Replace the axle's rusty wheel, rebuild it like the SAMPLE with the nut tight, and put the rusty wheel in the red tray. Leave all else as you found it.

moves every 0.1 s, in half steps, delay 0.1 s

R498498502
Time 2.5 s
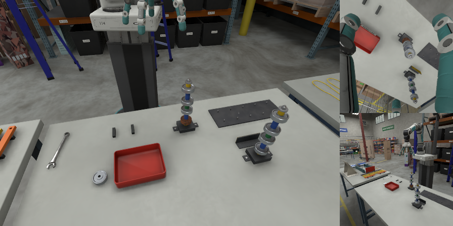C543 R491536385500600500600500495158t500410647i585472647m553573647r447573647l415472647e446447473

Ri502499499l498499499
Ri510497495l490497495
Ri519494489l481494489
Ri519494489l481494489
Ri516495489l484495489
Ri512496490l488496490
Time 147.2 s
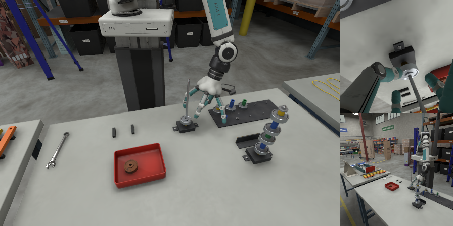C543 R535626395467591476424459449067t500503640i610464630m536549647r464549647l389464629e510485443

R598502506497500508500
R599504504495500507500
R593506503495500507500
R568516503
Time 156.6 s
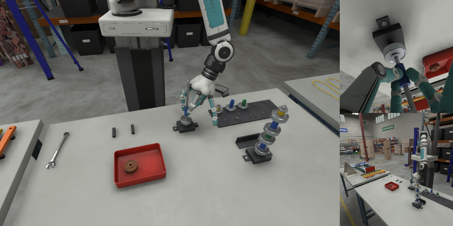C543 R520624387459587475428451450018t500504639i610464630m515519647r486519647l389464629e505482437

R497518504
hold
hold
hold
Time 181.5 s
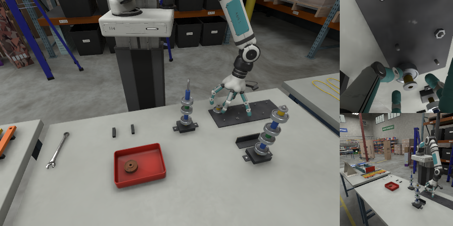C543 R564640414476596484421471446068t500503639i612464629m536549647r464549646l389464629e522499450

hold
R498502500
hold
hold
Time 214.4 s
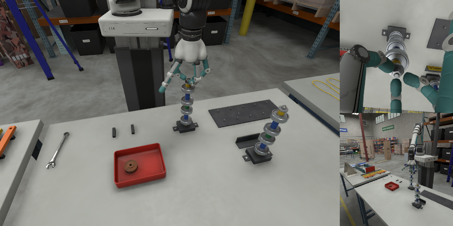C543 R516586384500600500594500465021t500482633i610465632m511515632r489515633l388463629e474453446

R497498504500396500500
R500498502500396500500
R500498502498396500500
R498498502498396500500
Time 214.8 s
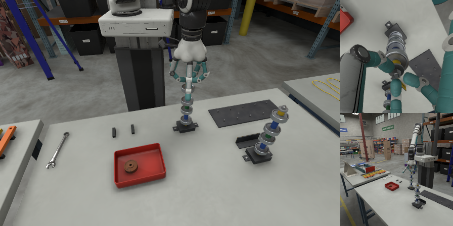C543 R516586384500600501591500542021t500482633i610465632m511515632r489515633l388463629e474453446

R498498502500396500500
R498498502500396500500
R498498502500396500500
R497496504500396500500
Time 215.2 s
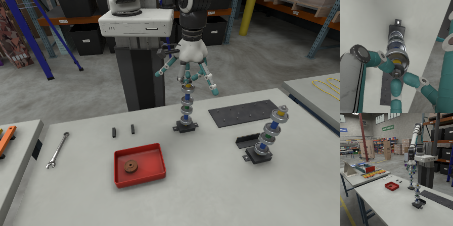C543 R516586384500600500534500594021t500482633i610465632m511515632r489515633l388463629e474453446

R499498504500396500500
R500498502500414500500
R498498502500454500500
hold
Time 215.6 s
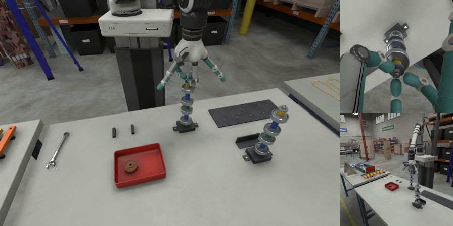C543 R516586384499600500468499595021t500482633i610465632m511515632r489515633l388463629e474453446

hold
Rt500501500i503499497r501500500
Rt500505500m498497501r503497500
Rr503496500
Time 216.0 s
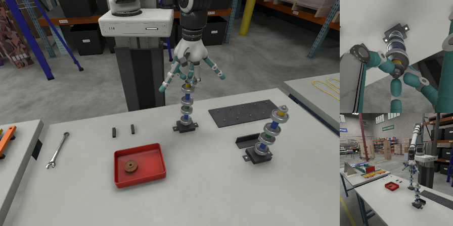C543 R516586384499600500466499594020t500483633i610465632m511515632r490514633l388463629e474453446

Rt500505500m497496500r503496500
Rt500505500m497496500r503496500
Rt500500499m497495500r503496500
Rt500501499m500500499r501499499
Rt500503497m499498497r501498497l501500501
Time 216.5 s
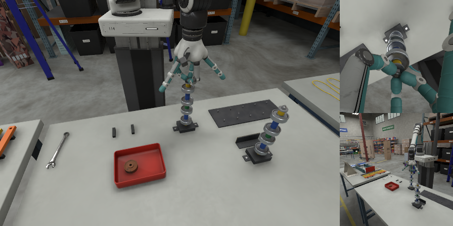C543 R516586385499600500466499594011t500486633i610465632m508511634r492510634l388463629e474453446

Rt500506496i500499500m498498496r502497496l505502505
Rt500507495i496501503m497496496r503496496l506502505
Rt500506496i494502505m497497497l506502505
R498498502498534498500i493503505l506502505
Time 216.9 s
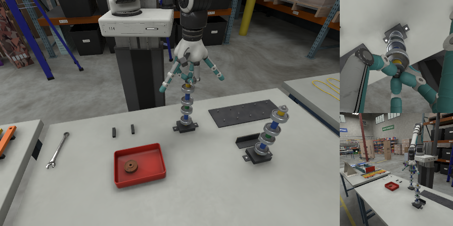C543 R516586384499600500466499594010t500488632i606465635m508511632r492510632l393465634e474453446

R498498502498578500500i494502505m498497498l506502505
R498496502500600500500t500505497i494502504l506502505
R498498502500604500500i494502504l506502504
R497498504500604500500i498501501l503501502
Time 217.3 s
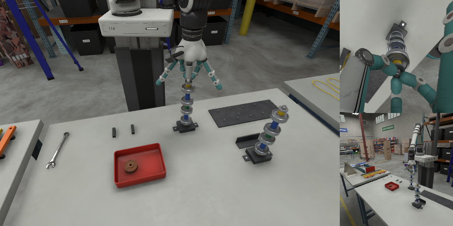C543 R516586384500600500532500595010t500488632i598468641m508511632r493510632l399467639e474453446

R497498504500604500500
R497498504500604500500l503501502
R497498504500604500500
R497498504500604500500
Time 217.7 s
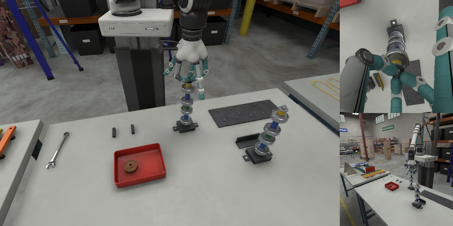C543 R516586384500600500590500544010t500488633i595469643m508511632r492510632l402468641e474453446

R498498502500604500500
R500498502500604500500
R500498502498604500500
R500498502498604500500
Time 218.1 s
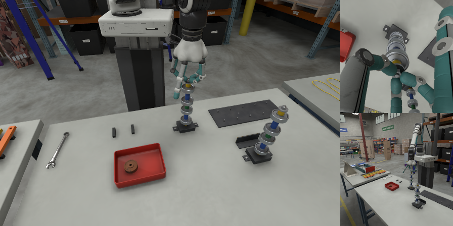C543 R516586384500600500594500467009t500488633i595469643m508511632r493510632l404469642e474453446

R500498502500604500500
R500498502500604498500
R500498502500604500500
R498496502500604500500
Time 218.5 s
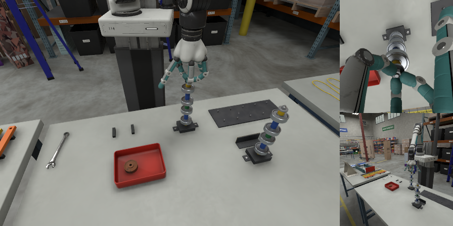C543 R516586384500600500543500410009t500488633i595469643m508511632r492510632l404469642e474453446

R500498502500604500500
R500498502498604500500
R498498502498604500500
R498498502500604500500
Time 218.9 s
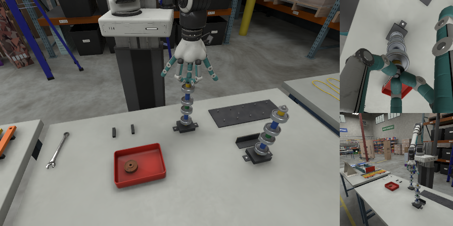C543 R516586384500600500467500406009t500488633i595469643m508511632r492510632l404469642e474453446

R498498500500604500500
R498498500500604500500
R498498502500604500500
R498498502500604500500
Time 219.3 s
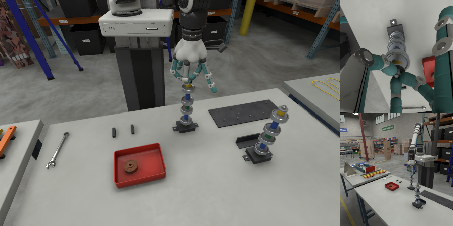C543 R516586384500600500410500457009t500488633i595469643m508511632r492510632l404469642e474453446

R498498502498604500500
R498498502498604500500
R498498502500604500500
R498498502500604500500
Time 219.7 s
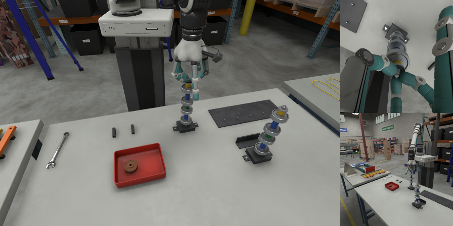C543 R516586384500600500406500534009t500488633i595469643m508511632r492510632l404469642e474453446

R498498502500584500500
R498496502500544500500
hold
hold
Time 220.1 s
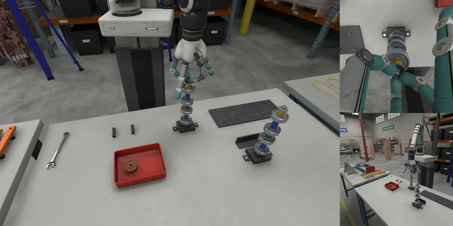C543 R516586384499600500426499567009t500488633i595469643m508511632r492510632l404469642e474453446

R498498502
Rt500503497i503499498m499499499r502498498
Rt500501500i501500500m500499500r501500500
Rt500499500m500501500r500501500
Rm501501500r499501500
Rt500498500r499501500
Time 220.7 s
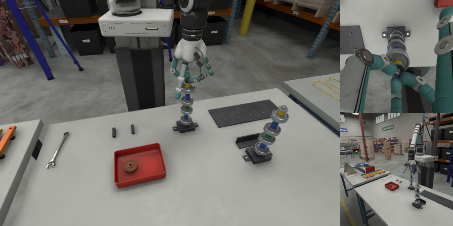C543 R516586384499600500426499567012t500487633i595470643m509512632r492511632l404469642e474453446

Ri499500500m501501500r499501500
Rt500494500i503499498m503504500r497504500l497499498
Ri503499498m502503500
Ri506498496r498503500l493498495
Rt500499500i511496492l491497493
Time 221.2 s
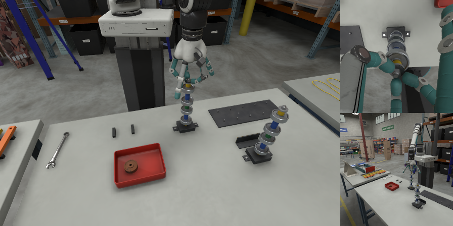C543 R516586384499600500426499567021t500481633i598469641m511515632r489514632l401468640e474453446

R498498502498480500500l491497493
R498498502500440500500i509497493m500500501l491497492
R497498504500408500500i506498495l493498494
R498498502500396498500i505498496
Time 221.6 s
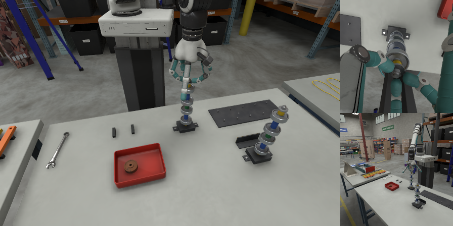C543 R516586384499600500406499533021t500481633i608465633m511515633r489515632l391464632e474453446

R498498502500396498500i504498496l497499497
R498498502500396500500i503499497
R497498504500396500500i503499497
R497498504500396500500
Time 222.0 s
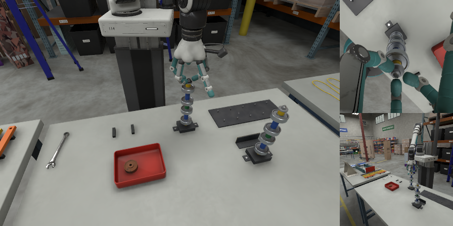C543 R516586384500600500410500456021t500481633i610464631m511515633r489515632l388464629e474453446

R498498502500396500500i503499497
R498498502500396500500
R500498502500396500500
R500496502500396500500
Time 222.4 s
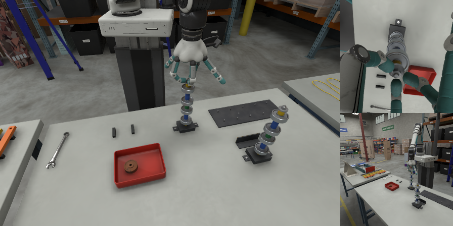C543 R516586384500600500468500405021t500481633i611464631m511515633r489515632l388463629e474453446

R498496502500396500500
R498498502500396500500
R498498502500396500500
R498498502500396500500
